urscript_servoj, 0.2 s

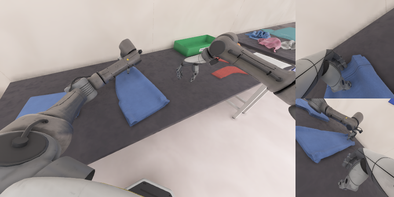R joints 76 37 -55 91 90 -67 -10, 690 7 113, -1 0 -100, 26 97 0, 44, tips 14 21 134, 25 80 135, 7 81 135, -11 81 131. L joints 52 44 -35 76 25 -95 77, 778 438 25, 0 0 -100, -60 -80 0, 44, tips 14 -21 134, 25 -81 135, 7 -81 135, -11 -81 131. Torso joints 586. Base. Head 20 46. Camera 132 29 486, 65 24 -72, 34 -94 0
servoj([1.3224, 0.6489, -0.9590, 1.5822, 1.5632, -1.1746, -0.1745]) # right
rq_move(147) # right
set_thumb([0.014, 0.021, 0.134]) # right
set_index([0.025, 0.080, 0.135]) # right
set_middle([0.007, 0.081, 0.135]) # right
set_ring([-0.011, 0.081, 0.131]) # right
servoj([0.9054, 0.7673, -0.6158, 1.3296, 0.4376, -1.6533, 1.3424]) # left
rq_move(148) # left
set_thumb([0.014, -0.021, 0.134]) # left
set_index([0.025, -0.081, 0.135]) # left
set_middle([0.007, -0.081, 0.135]) # left
set_ring([-0.011, -0.081, 0.131]) # left
set_torso([0.586])
set_base([0.000, 0.000, 0.0000])
set_head([0.3498, 0.7997])

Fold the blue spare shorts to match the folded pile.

set_thumb([0.013, 0.020, 0.134]) # right
set_index([0.025, 0.081, 0.135]) # right
servoj([0.9030, 0.7637, -0.6181, 1.3245, 0.4344, -1.6472, 1.3443]) # left
rq_move(147) # left
set_middle([0.007, -0.082, 0.135]) # left
set_base([0.000, 0.000, -0.0001])
